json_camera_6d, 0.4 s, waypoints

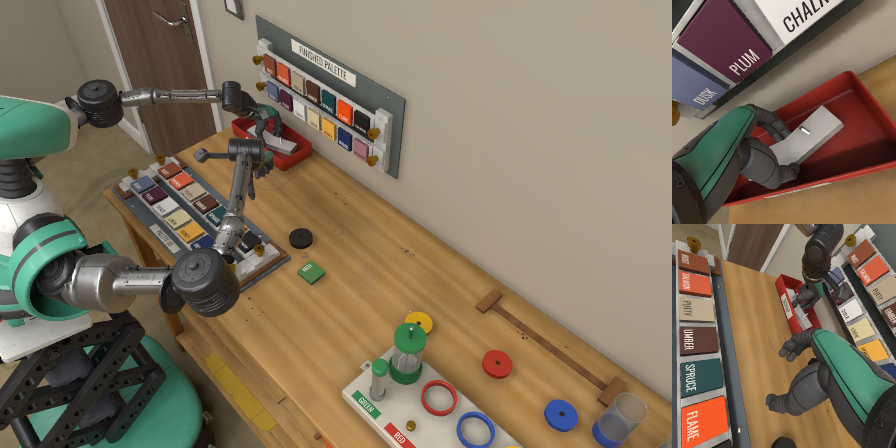R -206 -98 1360, 1 68 73, -4 -73 68, 58, tips 15 10 125, 24 83 125, 7 83 125, -9 40 66, -22 39 59. L -198 -256 1628, 0 68 73, -61 58 -54, 37, tips 15 -20 125, 24 -72 125, 6 -73 125, -10 -43 56, -22 -42 51. Base. Camera 1042, -1 -68 -73
{"right": {"position": [-0.206, -0.098, 1.360], "rotation": [-0.999, 0.032, -0.022, -0.038, -0.733, 0.679], "gripper": 0.058, "thumb": [0.015, 0.010, 0.125], "index": [0.024, 0.083, 0.125], "middle": [0.007, 0.083, 0.125], "ring": [-0.009, 0.040, 0.066], "little": [-0.022, 0.039, 0.059]}, "left": {"position": [-0.198, -0.256, 1.628], "rotation": [0.793, 0.444, -0.418, -0.610, 0.582, -0.538], "gripper": 0.037, "thumb": [0.015, -0.020, 0.125], "index": [0.024, -0.072, 0.125], "middle": [0.006, -0.073, 0.125], "ring": [-0.010, -0.043, 0.056], "little": [-0.022, -0.042, 0.051]}, "base": [0.000, 0.000, 0.000]}

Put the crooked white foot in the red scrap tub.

{"right": {"position": [-0.206, -0.099, 1.360], "rotation": [-0.999, 0.032, -0.022, -0.038, -0.733, 0.679], "gripper": 0.058, "thumb": [0.015, 0.010, 0.125], "index": [0.024, 0.083, 0.125], "middle": [0.007, 0.084, 0.125], "ring": [-0.010, 0.040, 0.066], "little": [-0.022, 0.039, 0.059]}, "left": {"position": [-0.198, -0.258, 1.627], "rotation": [0.794, 0.441, -0.419, -0.608, 0.591, -0.530], "gripper": 0.044, "thumb": [0.015, -0.017, 0.125], "index": [0.024, -0.076, 0.125], "middle": [0.007, -0.076, 0.125], "ring": [-0.011, -0.043, 0.056], "little": [-0.021, -0.041, 0.052]}, "base": [0.000, 0.000, 0.000]}
